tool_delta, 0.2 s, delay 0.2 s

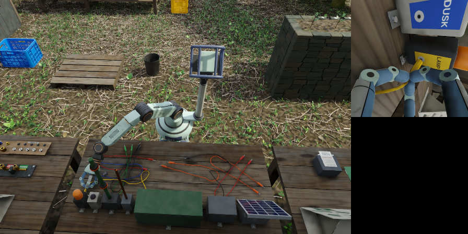R -542 1320 626, -30 51 -81, -61 -75 -25, 2, tips 0 -9 133, 8 4 133, -8 5 133. Base. Camera 1359, 0 74 67, 100 0 0

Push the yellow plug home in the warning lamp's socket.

R504503506500500500498t500504499i495498498m504498498 B500500500
